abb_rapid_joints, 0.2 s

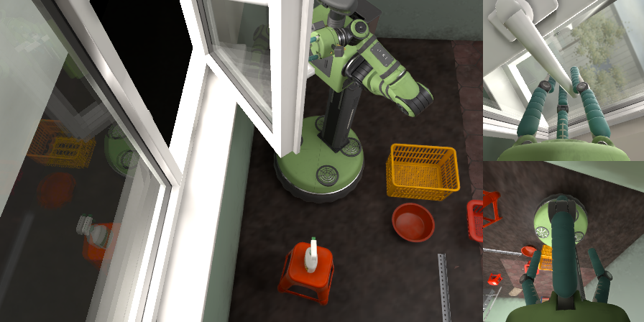R joints 1 40 -29 126 35 -102 44, 309 -214 792, 0 0 -100, 0 -100 0, 102. L joints 152 56 -85 120 67 -68 -25, 428 156 1564, 97 -23 11, -11 1 99, 25. Torso joints 768. Camera 955 741 2463, -21 -40 -89, -79 61 -9
T_ROB_R: MoveAbsJ [0.9,39.7,-29.5,126.1,35.3,-102.2,44.3], vmax, fine, tool0;
T_ROB_R: g_MoveTo 101.9;
T_ROB_L: MoveAbsJ [152.3,55.6,-84.8,119.7,67.3,-67.8,-25.2], vmax, fine, tool0;
T_ROB_L: g_MoveTo 25.4;
Set_torso [768.3];

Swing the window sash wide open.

T_ROB_R: MoveAbsJ [0.8,39.7,-29.7,126.2,35.0,-102.1,44.5], vmax, fine, tool0;
T_ROB_R: g_MoveTo 102.0;
T_ROB_L: MoveAbsJ [152.0,57.0,-79.8,121.4,70.6,-71.0,-26.2], vmax, fine, tool0;
T_ROB_L: g_MoveTo 0.0;
Set_torso [769.3];
